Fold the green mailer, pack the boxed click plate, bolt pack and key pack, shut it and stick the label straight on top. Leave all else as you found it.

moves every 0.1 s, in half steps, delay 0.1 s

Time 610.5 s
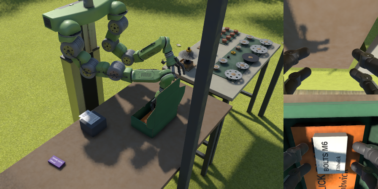C539 R535788571491599489577500437069t518458647i518542647m482542647r482458647e466729596 L569767635543583465563500578065t518540646i518460647m482460646r482541647e482758681

R495410503
R488416498500502500500
R464438475502510501500
R433466450503520499500
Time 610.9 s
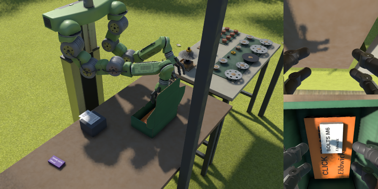C539 R533771570492599489576499435069t518458647i518542647m482542647r482458647e464720596 L569767635543583465563500578065t518540646i518460647m482460646r482541647e482758681

R407490431503528499500
R394498420503532499500
R387504415503534499500
R387506415503534499500
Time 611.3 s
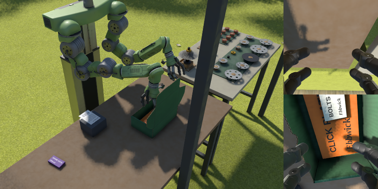C539 R516770557492599492563499422069t518458647i518542647m482542647r482458647e453722592 L569767635543583465563500577065t518540646i518460647m482460646r482541647e482758681

R389506416501532498500
R391504417501532498500m500501500r500499500
R391504417503534499500
R389506416503534499500
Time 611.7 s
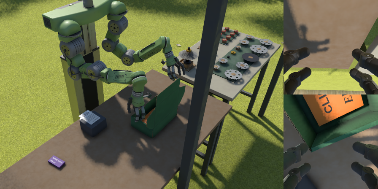C539 R494771540493600495543499410069t518458647i518542647m482542647r482458647e438724587 L569767635543583465563500577065t518540646i518460647m482460646r482541647e482758681

R388506418500532500500
R387506422500532500500
R385506427501532498500
R385506429499532497500
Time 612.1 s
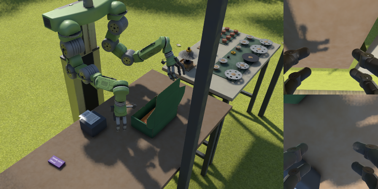C539 R471773523493600499521500402069t518458647i518542647m482543647r482457647e427727582 L569767635543583465563500577065t518540646i518460647m482460646r482541647e482758681

R385506429499532497500
R385506429498532499500t500499500i500501500
R382506431498532499500
R384506431499532497500
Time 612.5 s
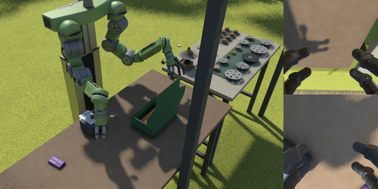C539 R447774508495600500498500400069t518457647i518542647m482543647r482457647e419729577 L569766635543583465563500577065t518540646i518460647m482460646r482541647e482758681

R385504429499532497500
R385504429499532497500
R385504429498532499500
R385506429496534499500
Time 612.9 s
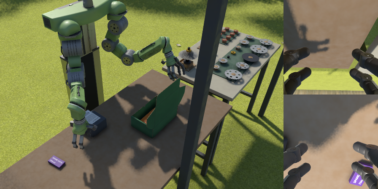C539 R423776493498600501475501403070t518457647i518543646m482543647r482457647e411728568 L569766635543583465563500577065t518540646i518460647m482460646r482541647e482758681

R386506430497532497500
R389508435497530497500
R410526455498524499500
R433550479497514501500
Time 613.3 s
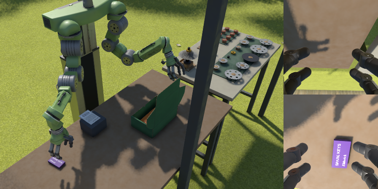C539 R400778479500600501454501411070t518457647i518543646m482543647r482457647e401725557 L569766635543583465563500577065t518540646i518460647m482460646r482541647e482758681

R455572502497506501500
R470574513
R485550514
R495520509
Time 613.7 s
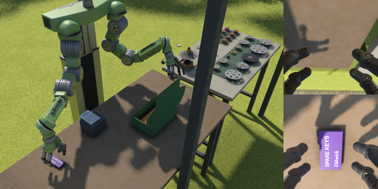C539 R391793479500600501450501413070t518457647i518543646m482543647r482457647e396733556 L569766635543583465563500578065t518540646i518460647m482460646r482541647e482758681

R499500502
hold
Rt500502500i500498500m500498500r500502500
R499502502500502500500t500504500i500495500m500495500r500505500
R499506504t500502500i500498500m500498500r500502500
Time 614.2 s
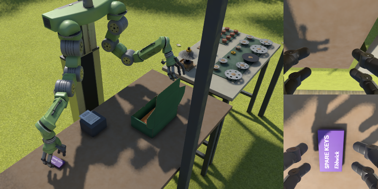C539 R391793479500600500450500413070t518457647i518543646m482543647r482457647e396733556 L569766635544583465563500578065t518540646i518460647m482460646r482541647e482758681

R499512504500504500500t500502500i500498500m500498500r500502500
R499516504t500506499i500492499m500492499r500508499
R499520502t500505500i500495500m500495500r500504500
R499518502t500504500i500494500m500494500r500506500
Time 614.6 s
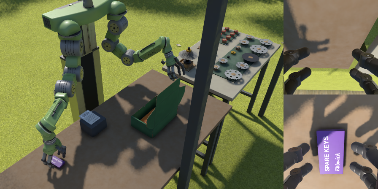C539 R390796480500600500448500414061t518461647i518538646m482538647r482462646e396734556 L569766635544583465563500578065t518540646i518460647m482460646r482541647e482758681

R499510502i500500501m500500501r500500501
Rm500501500
Rr500499500
Rt500503500i500497500m500497500r500503500
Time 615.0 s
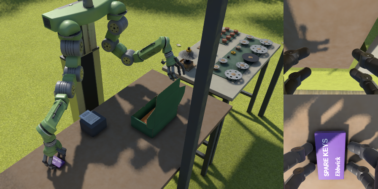C539 R390798480500600500448500414054t518465647i518535647m482535647r482465647e396736556 L569766635544583465563500578065t518540646i518460647m482460646r482541647e482758681

Rt500508500i500491500m500491500r500509500
Rt500502500i500497500m500497500r500503500
Rt500506499i500491498m500491498r500509498
Rt500504500i500496500m500499500r500501500
Ri500499500
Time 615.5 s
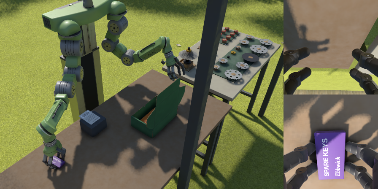C539 R390798479500600500448500414044t518470646i518529647m482530646r482470647e396736556 L569766635544583465563500578065t518540646i518460647m482460646r482541647e482758681

Rt500503499i500494499m500495499r500506499
Rt500507498i500487497m500487497r500513497
Rt500511497i500481494m500481495r500518495
Rr500517495
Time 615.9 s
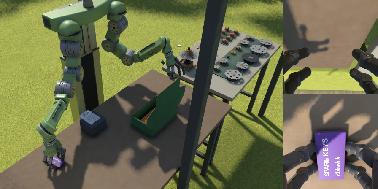C539 R390798480500600500448500414041t518471646i518528647m482529646r482472647e396736556 L569766635544583465563500578065t518540646i518460647m482460646r482541647e482758681

Rm500484495
Rt500511497i500484496
Rm500485496
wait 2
R501498503
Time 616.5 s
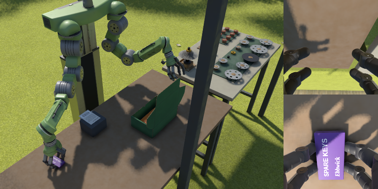C539 R390798480500600500448500414039t518472646i518527646m482527646r482472646e396736556 L569766635544583465563500578065t518540646i518460647m482460646r482541647e482758681

R503498505
hold
hold
hold
R499450502
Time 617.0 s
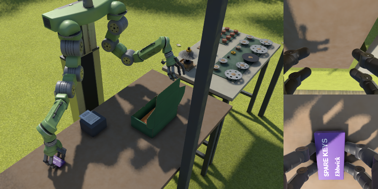C539 R391798480500600500448500414039t518472646i518527646m482527646r482472646e396736557 L569766635544583465563500578065t518540646i518460647m482460646r482541647e482758681

R501408503e501464498
R513390506498496499500e504464499
R527410513500492500500
R559442524500482500500
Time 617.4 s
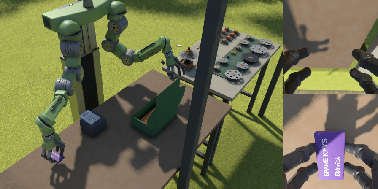C539 R391785480500600500449500414039t518472646i518527646m482527646r482472646e397731557 L569766635544583465563500578065t518540646i518460647m482460646r482541647e482758681

R589474536500472500500
R605490544502466501500
R607492545502466501500
R607492545501466498500
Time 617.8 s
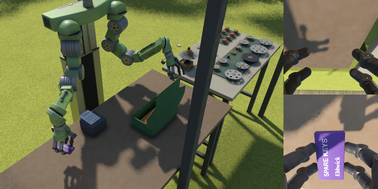C539 R407777486499600499465499406039t518472646i518527646m482527646r482472646e403729562 L569766635544583465563500578065t518540646i518460647m482460646r482541647e482758681

R607492545501466498500e537506527
R605492544501466498500e539506522
R605494544503466499500e538504519
R605492544503468499500
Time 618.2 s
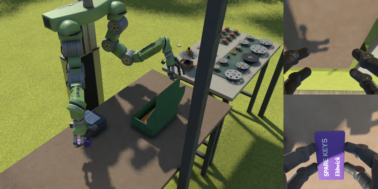C539 R429776495500600499488499401039t518472646i518527646m482527646r482472646e411730569 L569767635544583465563500578065t518540646i518460647m482460646r482541647e482758681

R605494544500468500500
R605492544500466500500
R604492543501466498500
R605492544501466498500
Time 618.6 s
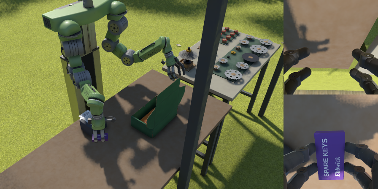C539 R454774505499600500515500401039t518472646i518527646m482527646r482472646e422729573 L569766635544583465563500578065t518540646i518460647m482460646r482541647e482758681

R604494543501468498500
R604492543501466498500
R603492545501466498500
R595494557500466500500
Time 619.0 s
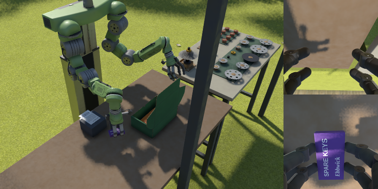C539 R473773512500600500535500406039t518472646i518527646m482527646r482472646e429727574 L569767635544583465563500578065t518540646i518460647m482460646r482541647e482758681

R584496569501468498500
R576496581501468498500
R572498588501466498500
R569498589501466498500
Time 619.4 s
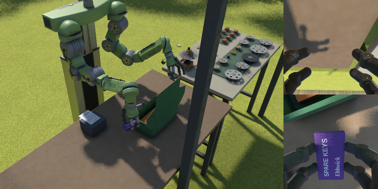C539 R492773526500600500556500417039t518472646i518527646m482527646r482472646e437726578 L569767635543583465563500578065t518540646i518460647m482460646r482541647e482758681

R572498588501468498500
R572500581500472500500
R571500571500478500500
R571502553501488498500
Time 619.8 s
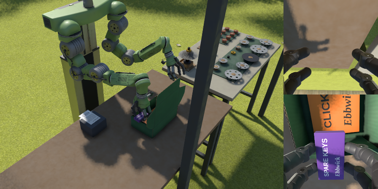C539 R507773544500600500574500432039t518472646i518527646m482527646r482472646e443726585 L569767635544583465563500578065t518540646i518460647m482460646r482541647e482758681

R566508537501496498500
R540536518
R513562504
R496570499
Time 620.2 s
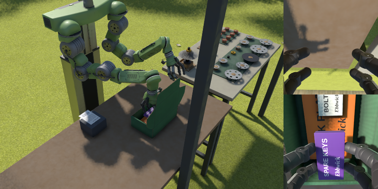C539 R520776552499600500577500437039t518472646i518527646m482527646r482472646e452725586 L569767635543583465563500578065t518540646i518460647m482460646r482541647e482758681

R494560498
R496542499
R496532501
R497516501
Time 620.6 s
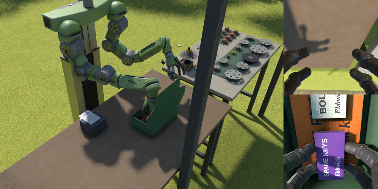C539 R520789552500600500577500437039t518472646i518527646m482527646r482472646e451732587 L569767635543583465563500578065t518540646i518460647m482460646r482541647e482758681

hold
R498498499
hold
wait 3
R496498499
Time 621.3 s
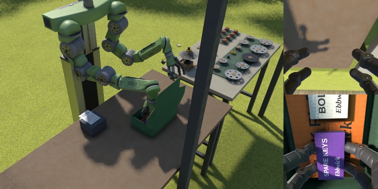C539 R520791552500600500577500436039t518472646i518527646m482527646r482472646e451733587 L569767635543583465563500578065t518540646i518460647m482460646r482541647e482758681

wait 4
Ri500485496r500516496
Rt500505498i500492498m500492498r500508498
Rt500499500i500499500m500499500r500501500
Ri500501500m500501500r500499500
Rt500499500i500502500m500502500r500499500
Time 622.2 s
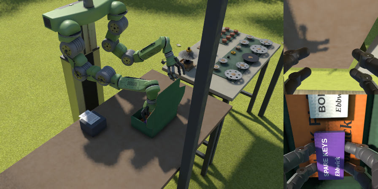C539 R520791552500600500577500436042t518470646i518528647m482528646r482471647e451733587 L569767635543583465563500578065t518540646i518460647m482460646r482541647e482758681

Rt500499500i500502500m500502500r500499500
Rt500498500i500502500m500502500r500498500
hold
Rt500499500i500502500
Rt500497500i500504500m500504500r500497500
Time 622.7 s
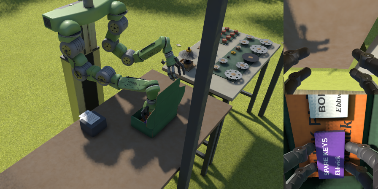C539 R520791552500600500577500436047t518468646i518531647m482531646r482468647e451733587 L569767635543583465563500578065t518540646i518460647m482460646r482541647e482758681

Ri500504500r500497500
hold
hold
Rt500497500i500503500m500504500r500496500
Ri500503500
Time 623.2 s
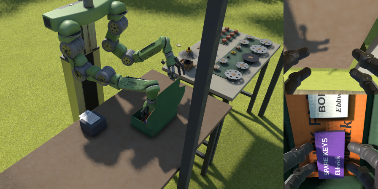C539 R520791552500600500577500436053t518465646i518535647m482534646r482466647e451733587 L569767635543583465563500578065t518540646i518460647m482460646r482541647e482758681

hold
Rr500499500
Rt500497500i500503500m500503500r500497500
hold
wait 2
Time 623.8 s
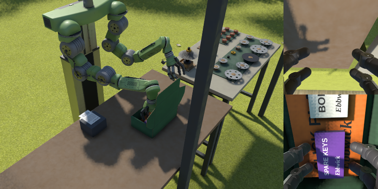C539 R520791552500600500577500436062t518461646i518539647m482539646r482461647e451733587 L569767635543583465563500578065t518540646i518460647m482460646r482541647e482758681

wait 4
R497464501e505498497 L515508480489494521500t500501500i500499500m500499500r500501500
R495428503 L532516460479488544500t500502500i500498500m500498500r500502500
R497410501 L542518451473484554500
R497418503501498503500m500499500r500501500 L539520452473482556500i500498500
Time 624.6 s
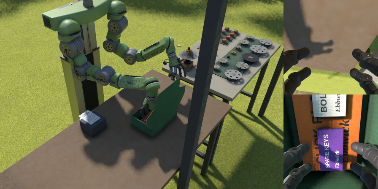C539 R519781552500600499577499436063t518460646i518539647m482540646r482460647e451729587 L573769630529586459557519580067t518542646i518459647m482459646r482542647e494751678

R496434505501482503500 L536512451473482556500m500499500
R492458510498466506500i500499500 L531500453473482556500t500501500m500499500r500501500
R489480513497450508500t500504500i500494500m500494500r500506500 L510466457473484556500
R489492513499442510500t500502500i500498500m500498500r500502500 L491430463473484556500t500502500i500499500m500498500r500502500
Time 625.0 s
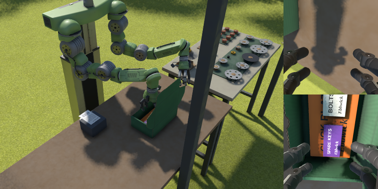C539 R519771553499600499584501446063t518460646i518539647m482539646r482461647e451724587 L579771620503584446536549579069t518542646i518457647m482458646r482542647e507743675

R489498515499438510500t500503500i500496500m500496500r500504500 L482410466473484554500
R489498515497438509500t500507499i500490498m500490498r500510498e508516509 L479408468475484555500i500498500e523458499
R489500515497438509500t500502500i500497500m500497500r500503500 L479410468474484557500e534454499
R491500514497438509500i500501500m500501500r500499500 L479416463474486557500t500501500m500499500r500501500e533468496
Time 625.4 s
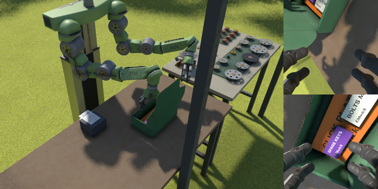C539 R517770556493600495599506486053t518465646i518534646m482534646r482466646e452725589 L576755612480569431503571570072t518544646i518457647m482456646r482544647e516730675

R491498514497438509500m500504501 L479440444474486557500e523486489
R487504514497438509500t500501500i500502500m500502500r500498500e495506515 L476478427474484557500t500501500i500499500m500498500r500502500e515524482
R489496515496436507500t500501500e487496519 L474490413474484559500m500499500e506534477
R487498514494436506500t500502500i500499500m500499500r500501500e482502521 L474494413474484557500t500502500i500498500m500498500
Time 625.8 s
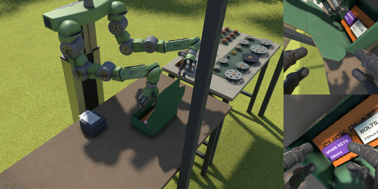C539 R515770558490599489594513530053t518465646i518534646m482534646r482466646e452728592 L572743601465544417465576555074t518545646i518455647m482455646r482545647e520727673

R489500515492436506500t500503500i500495500m500495500r500505500e478510522 L473496413474484557500m500499500
R489498515492438504500t500502500i500498500m500498500r500502500 L473496417476484553500i500499500
R489500515492438504500t500503500i500496500m500496500r500504500 L481500443482488536500
R487502514491436501500t500507499i500491499m500491499r500509499 L490502473490494516500
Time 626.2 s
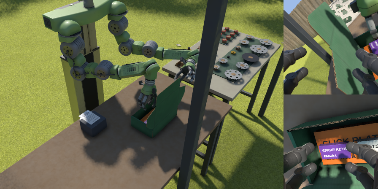C539 R514770561494598480571519568047t518468646i518531646m482531646r482469646e447730597 L567740583462514409432563538077t518546646i518454647m482454646r482546647e518733668

R487504514491436501500t500501500i500498500m500498500r500502500 L494500492496498505500
R487504514491438501500t500505499i500493499m500493499r500507499
R489504515490438499500t500498501i500503501m500503501r500497501
R487504513491436497500i500501501m500501501r500499501
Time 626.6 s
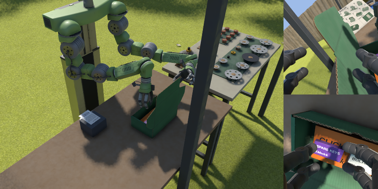C539 R512771564505596472530525592037t518473646i518525646m482525646r482474646e438741602 L566740580463506407426558533077t518546646i518454647m482454646r482546647e517735667

R487502513493436496500t500499501i500503501m500503501r500497501
R485504512494438494500i500499500m500499500r500501500
R487502513494438494500t500502500i500499500m500499500r500501500
R487504513494436494500t500502500
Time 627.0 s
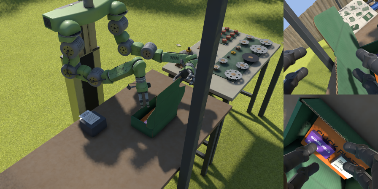C539 R510771567520594472493530595040t518472647i518528647m482528647r482472647e432748603 L566741580463507407426558533077t518546646i518454647m482454646r482546647e517735667

R488502511492436493500t500504499i500494499m500495499r500506499
R488504511492436493500t500502500i500498500m500498500r500502500
R488504511494438494500t500504499i500495499m500495499r500505499
R488504511494442494500t500500501i500501500m500501500r500499500
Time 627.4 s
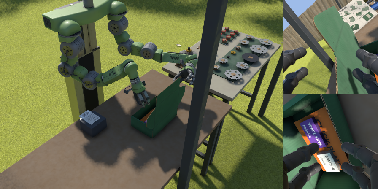C539 R509772569535591480454536581033t518475646i518524646m482524646r482476646e424755604 L566741580464507407426558533077t518546646i518454647m482454646r482546647e517735667

R491502508495462496500t500499500
hold
hold
hold
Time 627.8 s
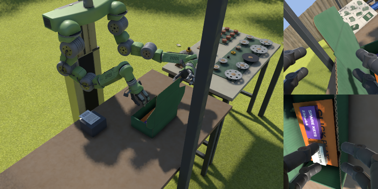C539 R507772571542590488434540564033t518475647i518524646m482525646r482476646e420758604 L566741579464507407426558533077t518546646i518454647m482454646r482546647e517735667

R498524499506498506500t500502500i500498500m500498500r500502500
R499550497510496514500t500504499i500495499m500495499r500505499
R499566497513496517500t500512496i500482494m500483494r500518494
R499562497511496516500t500503500i500497500m500497500r500503500
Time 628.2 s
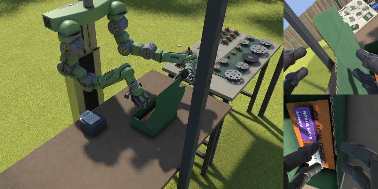C539 R507779571537593493431533564028t518477646i518521646m482522646r482479646e422758602 L566740580464507407426558533077t518546646i518454647m482454646r482546647e517735666

R498544499507496511500t500502502i500499502m500499502r500501502
R498520499503498505500t500500502i500502503m500502503r500498503
R497506501t500503501i500498502m500498502r500502502 L490496503
R497502501t500505500i500496500m500496500r500504500 L483496501499498497500
